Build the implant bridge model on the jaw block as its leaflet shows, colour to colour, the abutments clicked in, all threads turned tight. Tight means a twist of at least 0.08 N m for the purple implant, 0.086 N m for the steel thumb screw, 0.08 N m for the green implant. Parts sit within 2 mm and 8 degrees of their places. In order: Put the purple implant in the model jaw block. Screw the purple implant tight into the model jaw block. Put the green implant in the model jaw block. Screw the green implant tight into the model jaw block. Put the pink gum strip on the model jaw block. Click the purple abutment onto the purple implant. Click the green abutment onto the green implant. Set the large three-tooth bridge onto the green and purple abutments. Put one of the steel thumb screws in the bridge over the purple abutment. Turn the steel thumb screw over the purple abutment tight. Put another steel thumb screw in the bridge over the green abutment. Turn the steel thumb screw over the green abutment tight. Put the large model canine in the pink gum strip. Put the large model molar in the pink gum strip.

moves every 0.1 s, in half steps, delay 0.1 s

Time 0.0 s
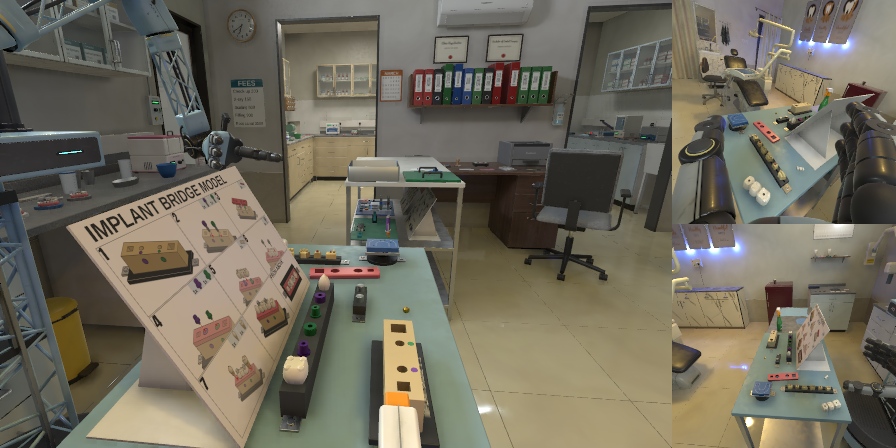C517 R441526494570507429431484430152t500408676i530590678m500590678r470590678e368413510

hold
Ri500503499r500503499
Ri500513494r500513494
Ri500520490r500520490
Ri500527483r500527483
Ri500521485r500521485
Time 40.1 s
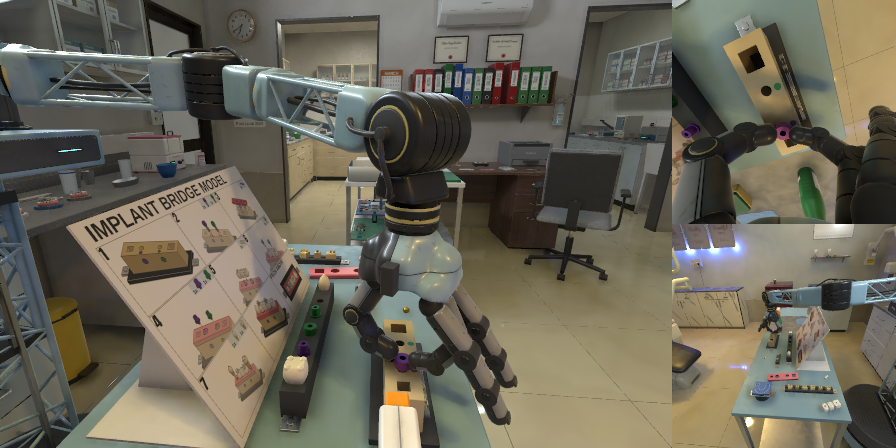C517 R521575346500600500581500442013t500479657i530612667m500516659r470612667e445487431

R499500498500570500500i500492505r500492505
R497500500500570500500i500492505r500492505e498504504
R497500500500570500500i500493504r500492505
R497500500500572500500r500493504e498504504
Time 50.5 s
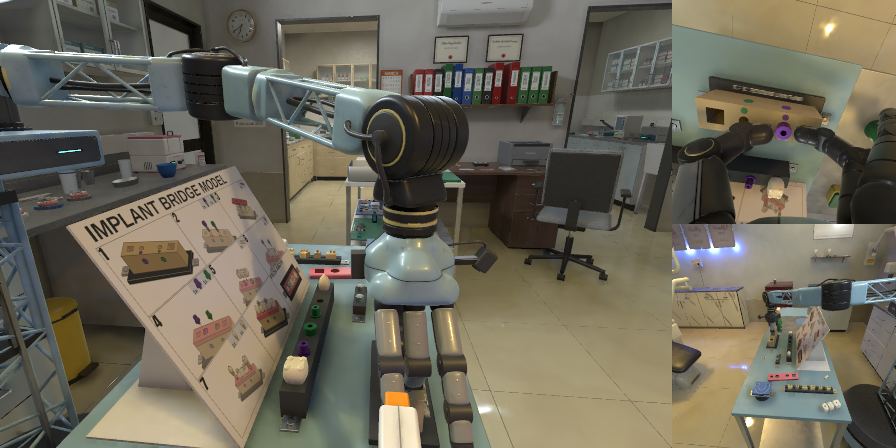C517 R521576345500600500508500400025t500475658i530622659m500523660r470622659e445487431

R500498500500428500500
R500502500500428500500r500503497e500502500
R502500499500430500500
R500500500500430500500e498498501
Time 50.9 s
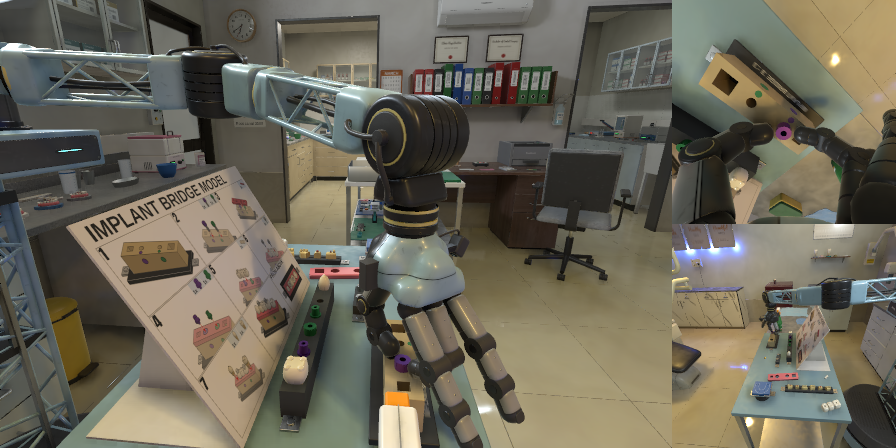C517 R521576346500600500558500419025t500475658i530624657m500523660r470622660e445486431

R501498502500430500500
R500500500498430501500e500500500
R500500500500430500500
R498500501500428500500e500502503
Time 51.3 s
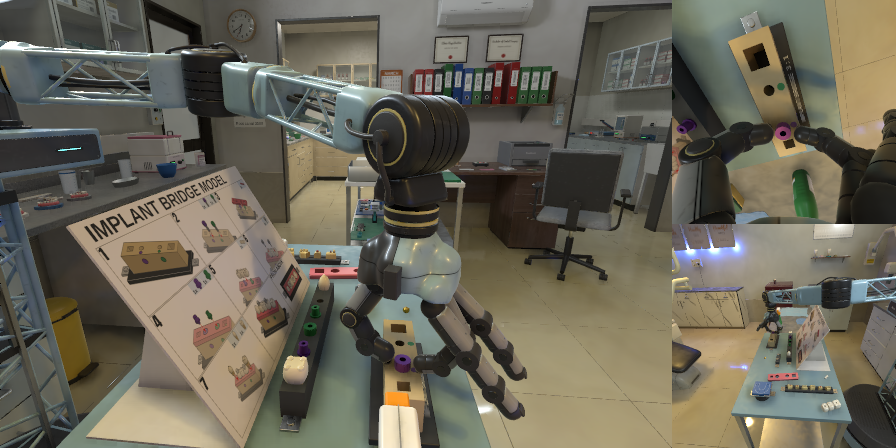C517 R521576345500600500591500459025t500475658i530624657m500523660r470622659e445486431

R500498500500428500500
R498502501500430500500e502502499
R500500500500430500500
R498500501498430501500e500500503
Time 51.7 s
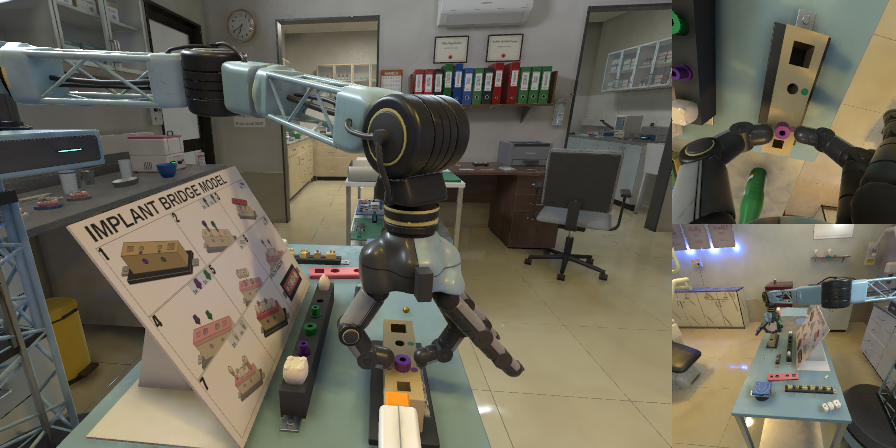C517 R521576346500600500599500512025t500475658i530624657m500523660r470622659e445485431

R500498500498430501500
R498500501500434500500e502498499
R500500500500458500500
hold
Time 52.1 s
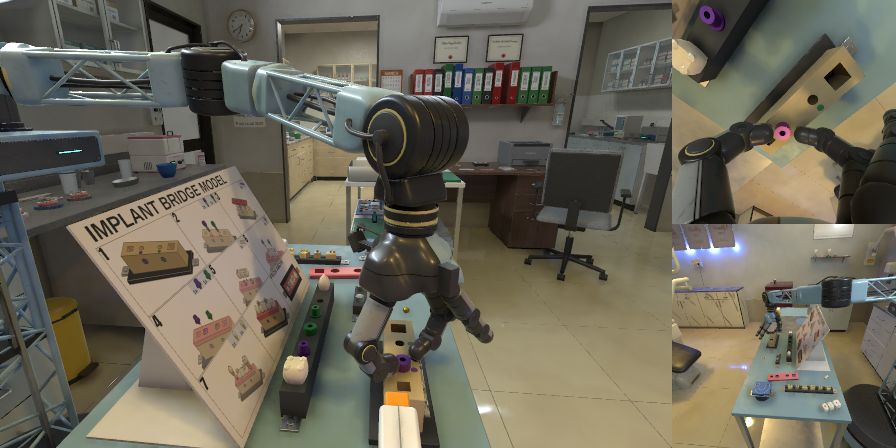C517 R521576346500600500580500560025t500475658i530624657m500523660r470622659e445485431

hold
hold
R500498500500502500500t500502500m500498500r500502498
R498500501500504500500t500505500m500495500
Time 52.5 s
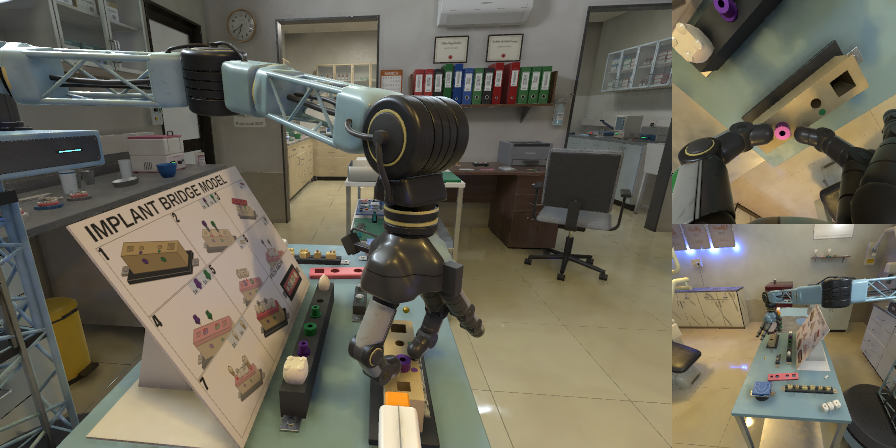C517 R521576346500600500576500565025t500475658i530624657m500523660r470622659e445485431

R500500500500510500500m500495500
R500500500500520500500t500504500m500495500
R500500500500542500500t500498500m500495500e500504500
R500500500500562500500t500499499m500499499
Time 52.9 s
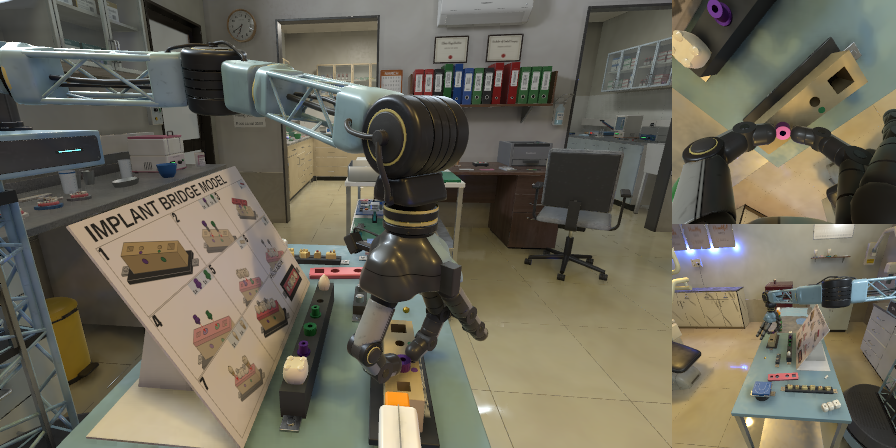C517 R521576346500600500581500559016t500478659i530624657m500518660r470621660e445485431

R500500500500570500500t500502498i500499502m500497498r500502498e500508500
R499500498502572499500t500505497i500496504m500494496r500498501
R499500498502572499500t500507497i500493506m500492496r500494505
R500500497500570500500i500492506m500492496r500493505e499502498
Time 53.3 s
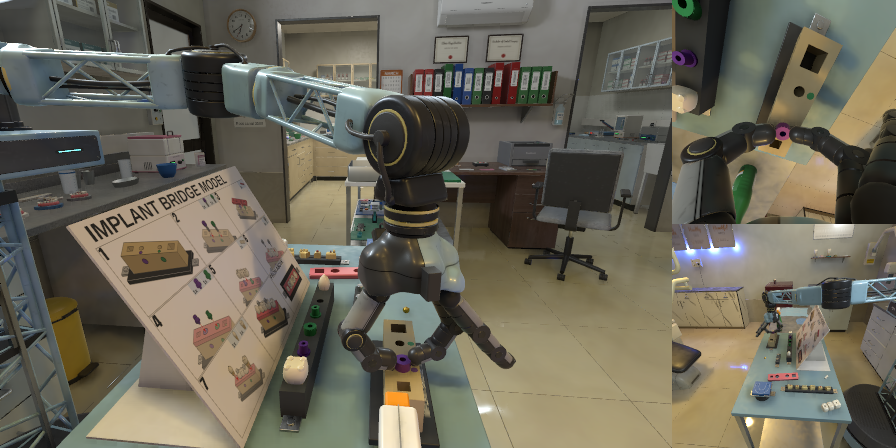C517 R521576346500600500599500513015t500478657i530623658m500516659r470619662e445486431

R499500498500570500500i500492506m500491496r500494504
R500500500500572500500i500492506r500496503e500504500
R499500498502572499500t500505498i500492505
R499500498500572500500i500492505r500502499e500506500
